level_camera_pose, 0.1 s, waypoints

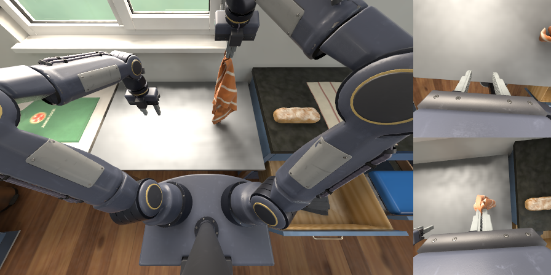R 78 278 470, 0 94 34, 100 0 0, 2. L -241 487 384, 0 100 0, 100 0 0, 48. Base. Head 0 62. Camera 1102, 0 88 47, 100 0 0
R520570368500594534600500500002 L440622346500600500600500500048 B500500500 E500500

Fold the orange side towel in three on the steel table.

R513550368500587550600500500005 B500501500 E495499
